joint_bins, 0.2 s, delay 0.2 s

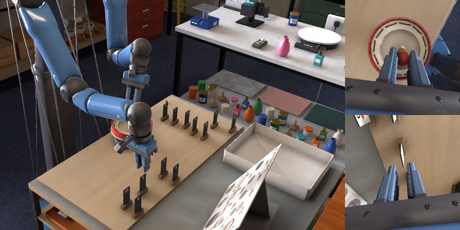R joints 3 30 74 6 -105 -91, 611 -220 141, 0 10 -99, -100 1 0, 19. L joints -28 -3 128 16 -111 140, 365 1 193, 9 -33 -94, -97 -26 0, 22. Torso joints 830. Base. Camera 1314 -1081 1066, -48 69 -54, 80 60 6

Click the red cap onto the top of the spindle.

128 128 128 128 128 128 51 128 127 127 128 130 127 2 128 128 128 128
